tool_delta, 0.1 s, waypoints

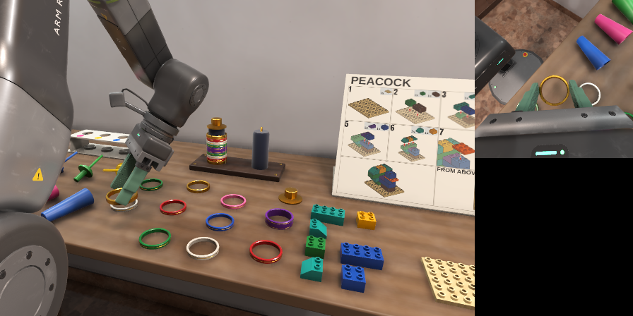R -211 268 531, -51 82 -27, -46 0 89, 55. Base. Camera 344, 1 35 94, 100 -2 0

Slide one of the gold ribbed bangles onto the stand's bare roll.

R498510448493500510495 B500500500
